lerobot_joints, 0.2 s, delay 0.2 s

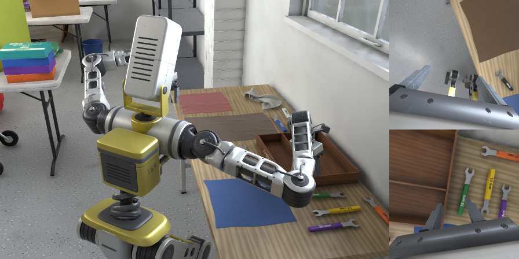R joints 135 102 -120 119 -108 102 44, 325 -498 98, 16 -26 -95, -50 -85 14, 51. L joints 118 42 -99 97 112 -97 54, 439 187 198, 0 0 -100, 0 -100 0, 110. Torso joints 222. Base. Camera -884 -681 866, 78 42 -47, 48 -88 0
{"right_j1.pos": 134.7, "right_j2.pos": 102.4, "right_j3.pos": -120.0, "right_j4.pos": 119.2, "right_j5.pos": -108.5, "right_j6.pos": 101.6, "right_j7.pos": 44.2, "right_grip.pos": 46, "left_j1.pos": 118.0, "left_j2.pos": 42.3, "left_j3.pos": -99.3, "left_j4.pos": 97.0, "left_j5.pos": 111.6, "left_j6.pos": -97.2, "left_j7.pos": 54.3, "left_grip.pos": 100, "t1.pos": 222.2, "forward.pos": 0.0, "left.pos": 0.0, "turn_left.pos": 0.0}

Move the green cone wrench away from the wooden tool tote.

{"right_j1.pos": 133.5, "right_j2.pos": 107.9, "right_j3.pos": -117.8, "right_j4.pos": 119.2, "right_j5.pos": -112.5, "right_j6.pos": 101.4, "right_j7.pos": 56.0, "right_grip.pos": 40, "left_j1.pos": 117.9, "left_j2.pos": 42.3, "left_j3.pos": -99.3, "left_j4.pos": 97.0, "left_j5.pos": 111.5, "left_j6.pos": -97.1, "left_j7.pos": 54.4, "left_grip.pos": 100, "t1.pos": 222.3, "forward.pos": 0.0, "left.pos": 0.0, "turn_left.pos": 0.0}
